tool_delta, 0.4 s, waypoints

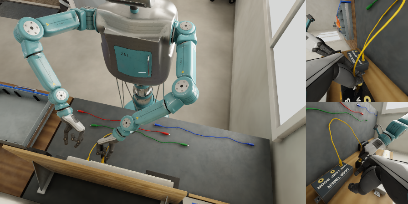R -366 894 331, -32 62 -71, 95 22 -23, 16, tips 15 25 124, 16 69 126, 6 43 74. L -226 957 277, -16 60 -78, 97 -5 -23, 0, tips 15 -38 124, 17 -48 125, 6 -45 64. Base. Camera 1947, 0 85 53, 100 0 0

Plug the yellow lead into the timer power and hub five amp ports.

R499500500500500500499t500500500i500500500m500500500 L500500500500500500500t500493498i501507498m500500499 B499500500
